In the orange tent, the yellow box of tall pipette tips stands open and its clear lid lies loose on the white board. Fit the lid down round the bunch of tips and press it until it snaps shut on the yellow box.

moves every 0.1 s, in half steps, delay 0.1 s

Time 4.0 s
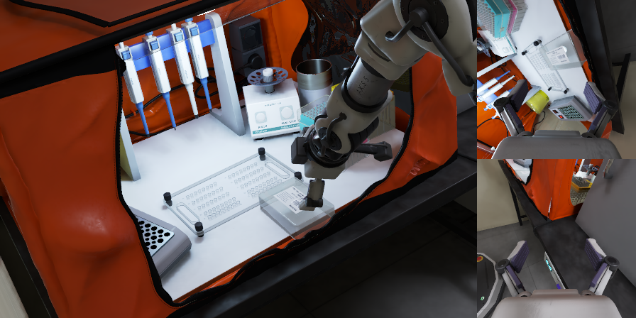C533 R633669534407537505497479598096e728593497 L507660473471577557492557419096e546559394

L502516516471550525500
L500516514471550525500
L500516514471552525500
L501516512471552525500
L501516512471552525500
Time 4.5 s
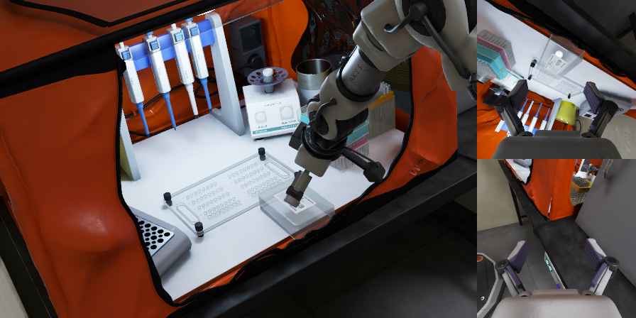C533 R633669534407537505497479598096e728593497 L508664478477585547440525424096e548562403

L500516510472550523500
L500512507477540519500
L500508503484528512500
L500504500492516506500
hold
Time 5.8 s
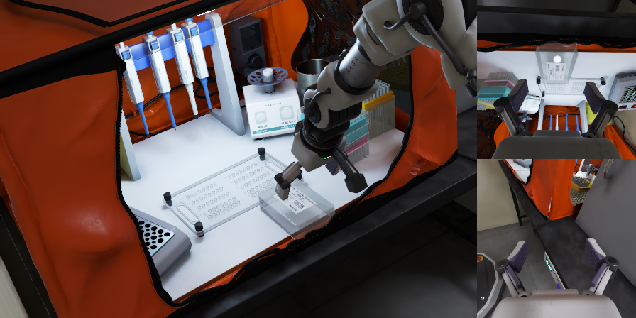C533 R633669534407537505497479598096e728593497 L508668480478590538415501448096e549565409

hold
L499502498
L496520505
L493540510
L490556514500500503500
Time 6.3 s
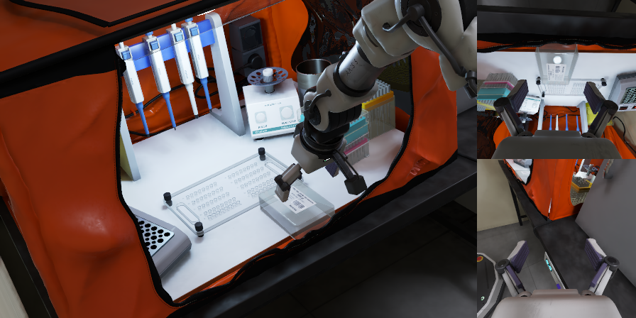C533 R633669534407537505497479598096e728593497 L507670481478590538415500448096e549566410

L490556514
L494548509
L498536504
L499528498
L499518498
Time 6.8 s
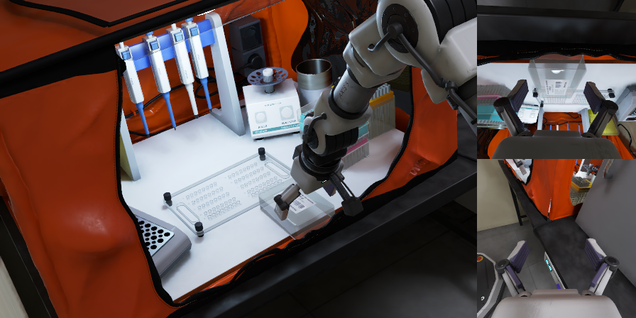C533 R633669534407537505497479598096e728593497 L506682484476590537415499448096e546574418

L499510498
hold
hold
L499498496
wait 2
L500498497500500500490
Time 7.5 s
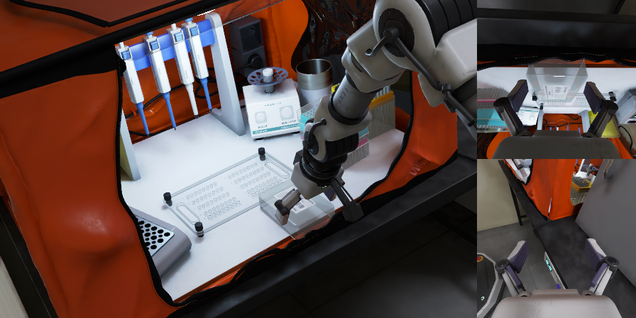C533 R633669534407537505497479598096e728593497 L506684484476590537415499448096e545575419

hold
L499500498
L499500498
hold
hold
L500490497
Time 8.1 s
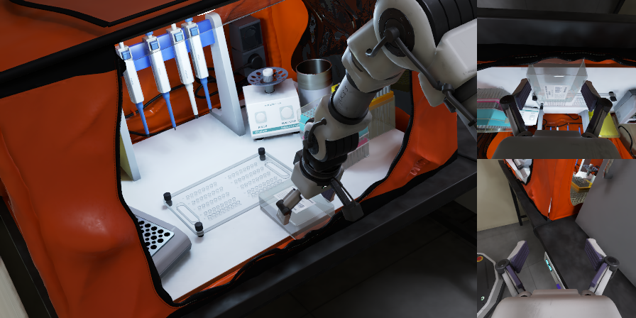C533 R633669534407537505497479598096e728593497 L506684484476590537415499448088e545575420

L500472497
L499444496502500499500
L498418494503496498500
L493410510505494497500
L486420542505492497500
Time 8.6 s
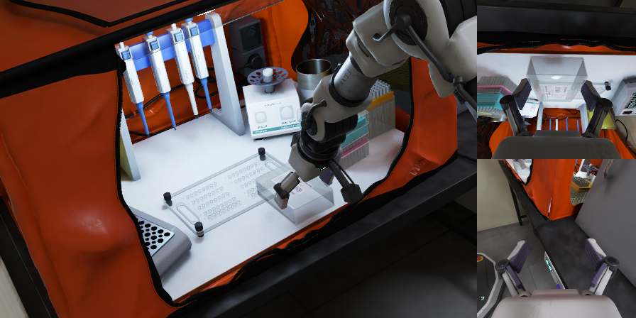C533 R633669534407537505497479598096e728593497 L506672484477589538415501447088e547570415

L482442574502492496500
L486458594502494496500
L495468600
L506472601504500499500
L518476600506500498500
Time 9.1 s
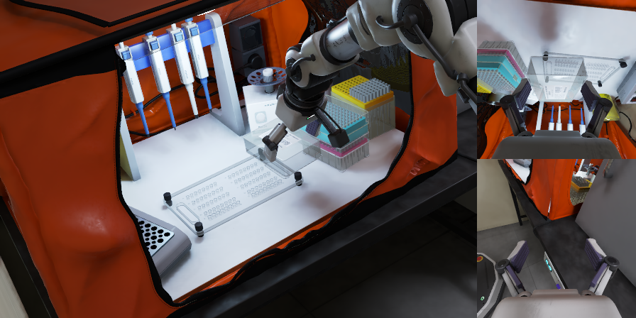C533 R633669534407537505497479598096e728593497 L503660504478590538418504443088e551573421

L528480598507502495500
L539482595505504494500
L548484591505506494500
L560484587505508494500
L570486580507510493500
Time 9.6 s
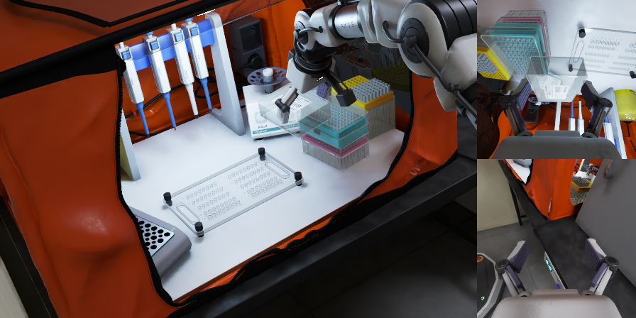C533 R633669534407537505497479598096e728593497 L512655529482589541417509445088e554587435

L567488566506510491500
L557490548504508492500
L537494528504506495500
L520498510
L504498499
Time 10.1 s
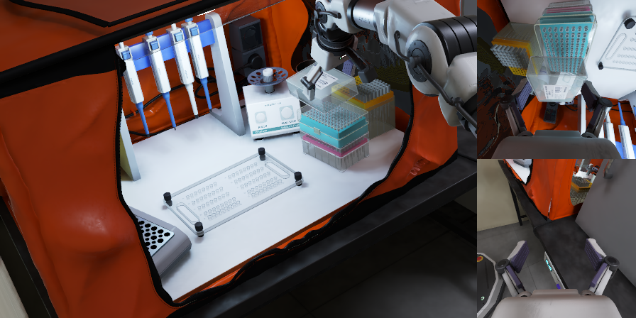C533 R633669534407537505497479598096e728593497 L526653542490589544414515451088e558599443

hold
hold
hold
L512498506505500494500
L528500519510500486500
L544500530514498478500
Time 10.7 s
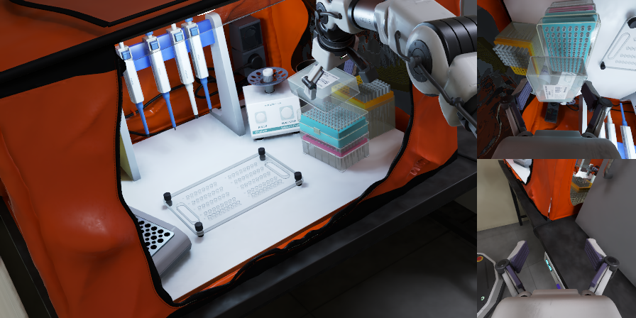C533 R633669534407537505497479598096e728593497 L526653543491589546414517451088e558599443

L553498536516498474500
L558492537518500470500
L556490534518500470500
L543490526515500477500
L529492516511500485500
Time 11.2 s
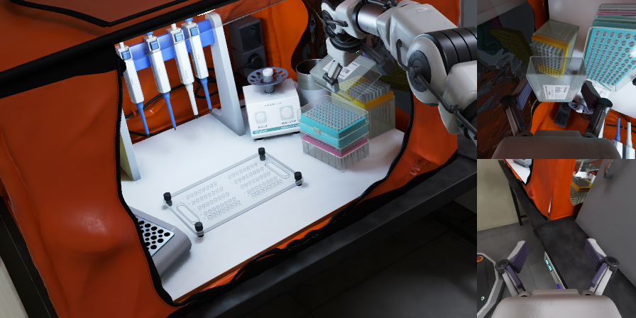C533 R633669534407537505497479598096e728593497 L539652552509582556421541454088e559604446

L515494507506502491500
hold
hold
L501498494
L501498494
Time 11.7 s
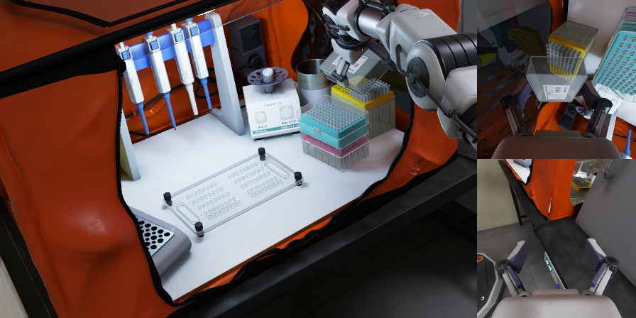C533 R633669534407537505497479598096e728593497 L543651555516579560424549456088e559606447

L503506493
L501518492500498500500
L503526490
L503524493
L502520496
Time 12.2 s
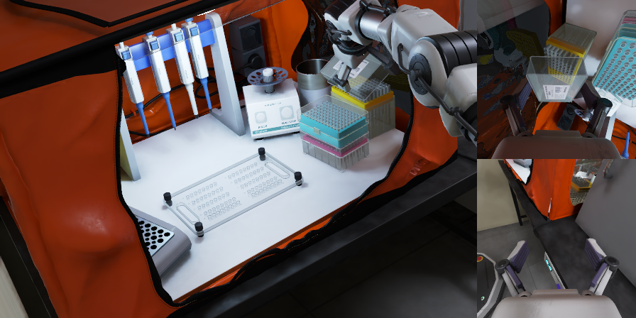C533 R633669534407537505497479598096e728593497 L543655554515579560425549456088e559605446

L502516496
L506510498
L510504500
L510502500
L506506498
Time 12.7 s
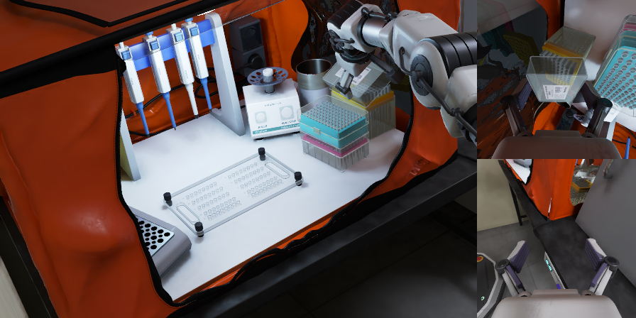C533 R633669534407537505497479598096e728593497 L544658555515579560425549455088e560606447

L503508498
L503508498
L507508500
L508514501
L510516503
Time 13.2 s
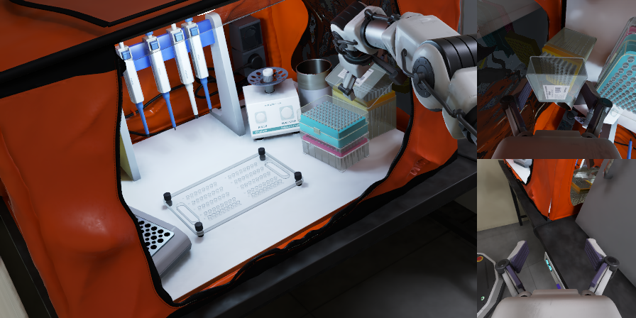C533 R633669534407537505497479598096e728593497 L546660556515579560425548456088e561608448

L508518501500498500497
L507516500
hold
L503510498500500497500
hold
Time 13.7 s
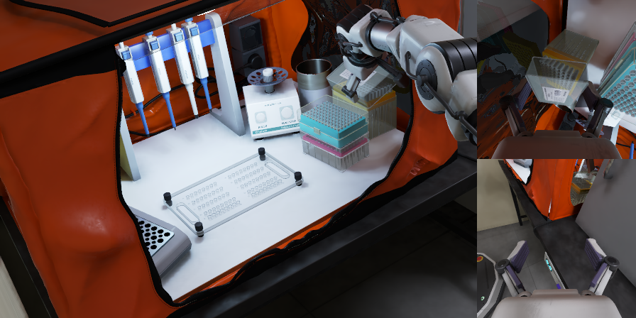C533 R633669534407537505497479598096e728593497 L547662557514579560424547455089e562609449

hold
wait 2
L503512498500500497510
L506516498
L504510499
hold
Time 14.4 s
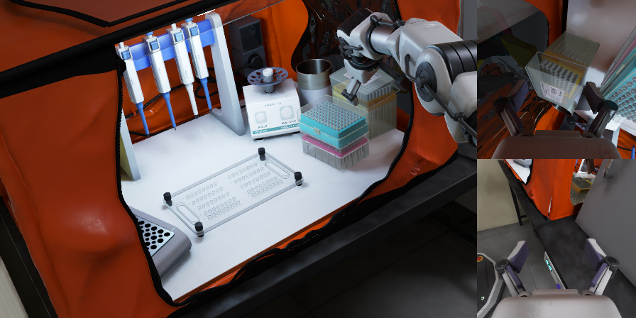C533 R633669534407537505497479598096e728593497 L548664557515579560425548455096e562610449

hold
L499496496500500500493
L499498496
hold
hold
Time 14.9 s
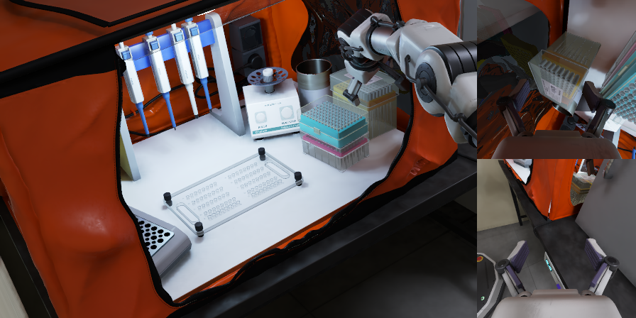C533 R633669534407537505497479598096e728593497 L548664557515579560425548455088e562610449

hold
hold
hold
L500498493
hold
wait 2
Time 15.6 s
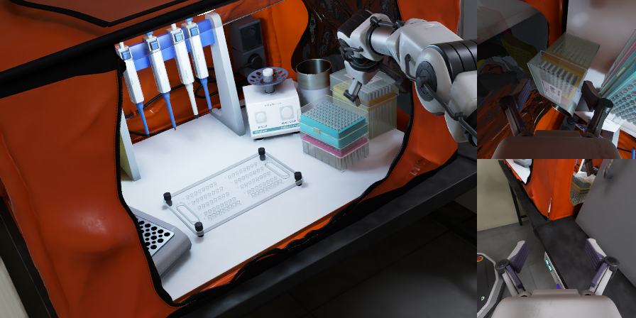C533 R633669534407537505497479598096e728593497 L548664557515579560425548455089e562610449

L501498494500500500507
hold
hold
hold
L499496496
L499490496
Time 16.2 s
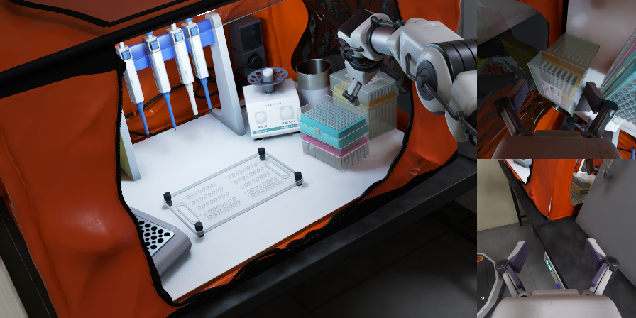C533 R633669534407537505497479598096e728593497 L548664557515579560425548455096e562609449

L495484493
L491470491
L488458487
L485450486
L487452485
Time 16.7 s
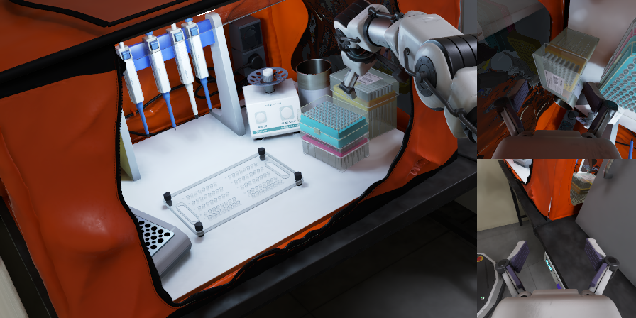C533 R633669534407537505497479598096e728593497 L547658556515579560425548455096e562607448

L490466490
hold
hold
hold
hold
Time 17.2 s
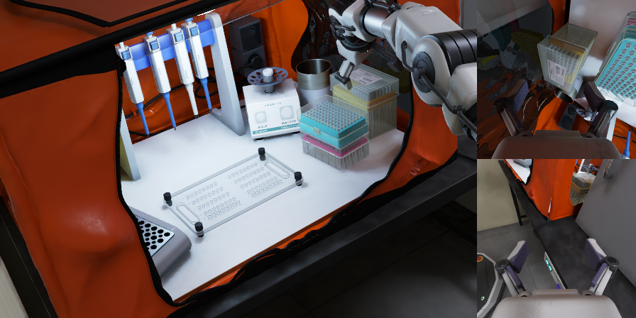C533 R633669534407537505497479598096e728593497 L545653555515579560425548455096e560605447

L503500508508500501460
L505504524514500502460
L506508533515500504460
L502508533515500504460
L503506532516500506460
L503506528515500504460
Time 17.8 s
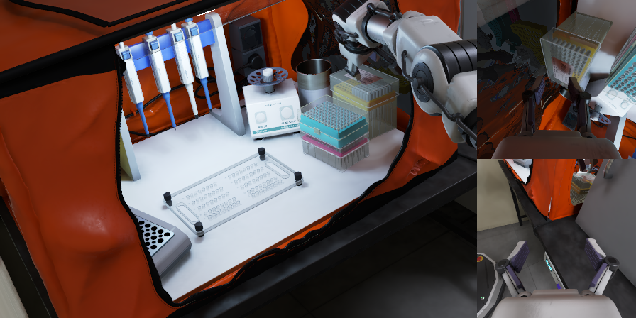C533 R633669534407537505497479598096e728593497 L546654561513574567424550459044e561611449

L503514518511500502467
L500522503
L499526496
L500524493
L501530494
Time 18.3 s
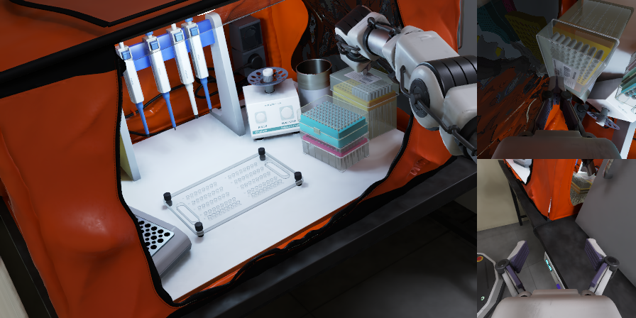C533 R633669534407537505497479598096e728593497 L546658566512569572423552463000e560617451

L501538494
L501552494
L501560494
L501562494
hold
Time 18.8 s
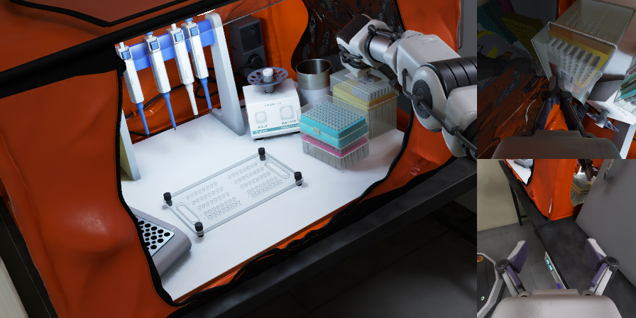C533 R633668533407536505497479598096e728593497 L546660566511566574422553465000e560617451

R495502503
hold
R495502503 L495506503500500500510
L495506503500500500505
hold
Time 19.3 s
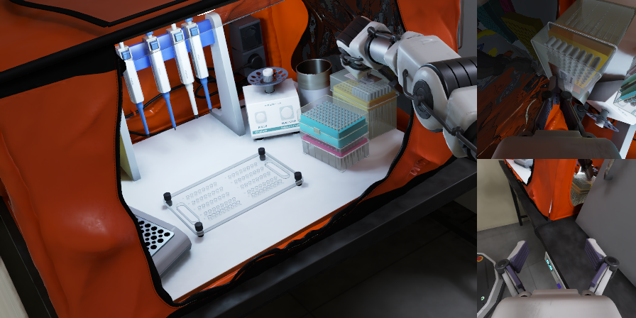C533 R633668533407536505497479598096e727593498 L546660566512565575423554466000e560617451

hold
hold
L503508493
L503506493
L501504494
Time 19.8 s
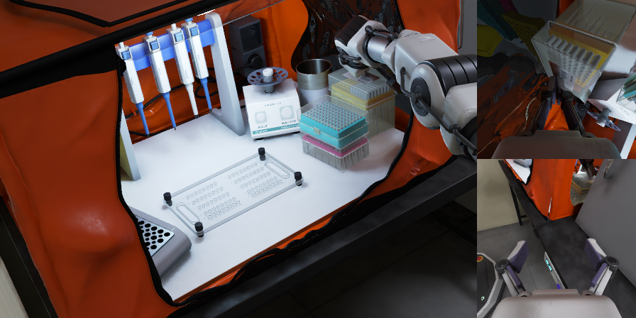C533 R633669534407537505497479598096e728593497 L545660567511564576423553466000e560616450

L501504494
L501502494
L501500494
L500492493
L499478491
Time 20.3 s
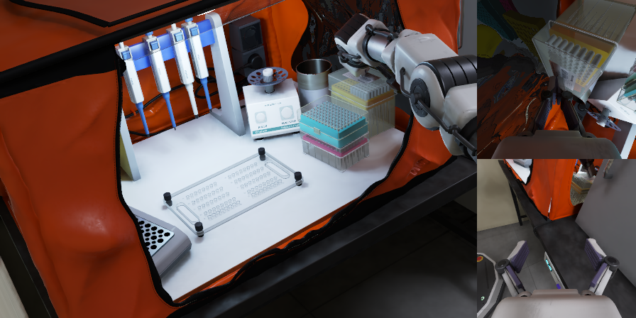C533 R633669534407537505497479598096e728593497 L545659567511565575423553466000e560616450

L492464481494500499500
L486456470487500499500
L485468472
L493486483
hold
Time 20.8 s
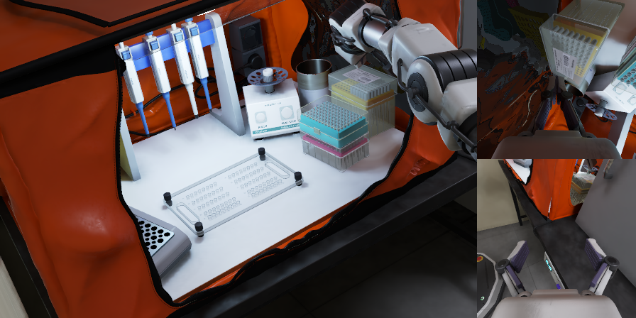C533 R633669534407537505497479598096e728593497 L543652564512569571423551463000e559613449

hold
hold
L477502482498500501540
L452506470498502501540
L425508453498502501540
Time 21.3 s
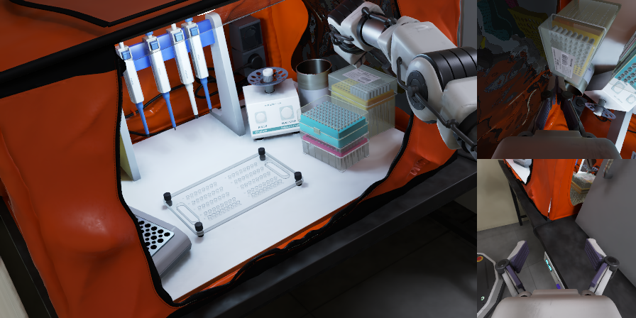C533 R633669534407537505497479598096e728593497 L542652563511570571423551462003e559612449

L412510442498502501540
L407508431500500500540
L412508425500500500540
L419508418500498500518
L428510416500498500500
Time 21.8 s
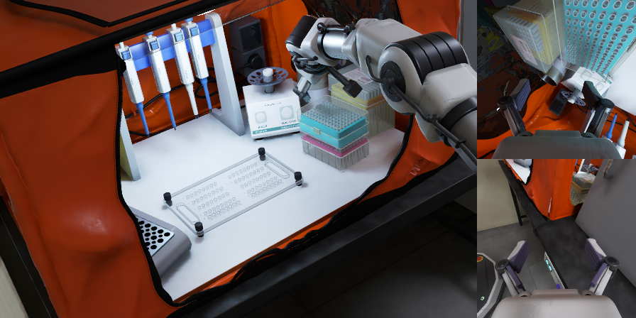C533 R633669534407537505497479598096e728593497 L523655552512570570422550463091e548602441

L445510426
L461508442500500497500
L481504467
hold
hold
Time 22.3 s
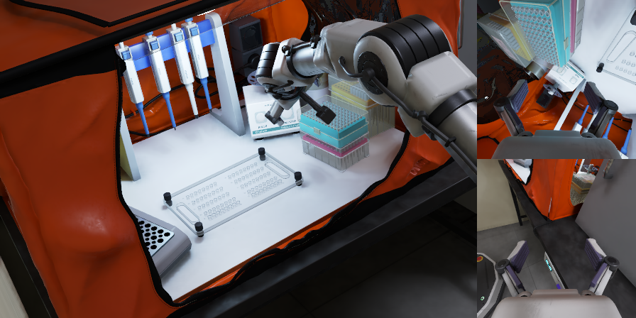C533 R633669534407537505497479598096e728593497 L509657535512569571423552463096e540593432

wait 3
L498498497
hold
hold
R500498497 L499500498
hold
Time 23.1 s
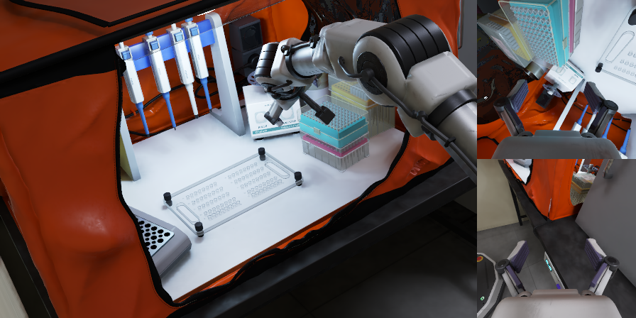C533 R633669534407537505497479598096e728593497 L508657535512569571423552463096e540593432

hold
hold
hold
hold
hold
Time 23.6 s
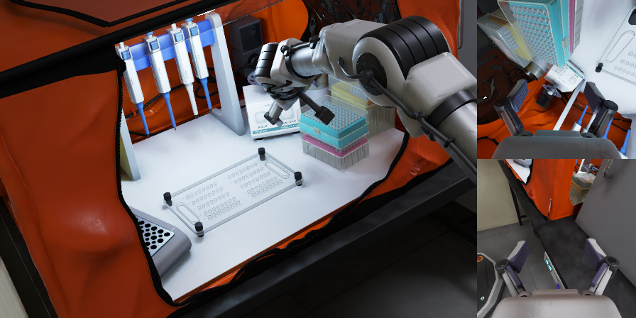C533 R633669534407537505497479598096e728593497 L508657535512570571423552463096e540593432

hold
hold
hold
hold
hold
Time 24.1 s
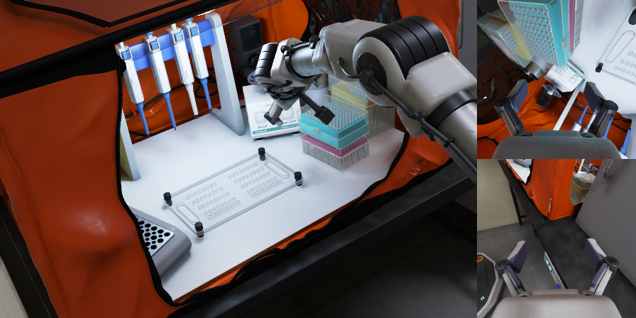C533 R633669534407537505497479598096e728593497 L508657535512569571423552463096e540593432

done
